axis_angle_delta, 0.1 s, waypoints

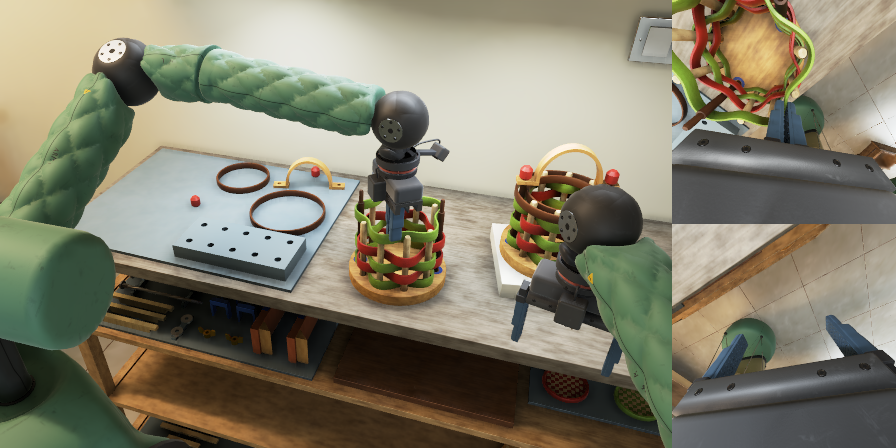R 524 -486 138, 0 0 -100, 0 -100 0, 110. L 630 -174 155, 0 0 -100, -66 -75 0, 3. Camera -93 -517 718, 70 44 -57, 53 -85 -1

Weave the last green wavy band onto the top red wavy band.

right position: 0.0 0.0 0.0; rotation: -0.72 -0.69 0.05 0.1
left position: 0.1 -0.1 -2.1; rotation: 0.31 0.50 0.81 0.7; gripper: 0.0
